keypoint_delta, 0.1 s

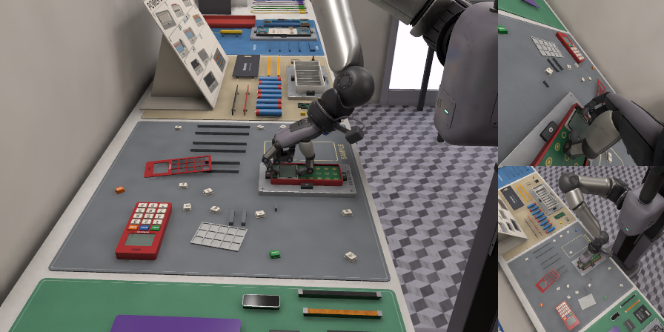R 69 453 749, -7 100 -1, -100 -7 3, 19, tips 14 17 91, 14 60 92, 5 38 54, -8 35 49. Base. Camera 473, 0 50 87, 100 1 0

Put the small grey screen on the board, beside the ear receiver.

R500499500505501500496501500t500498500i500502500m500500500r500500500
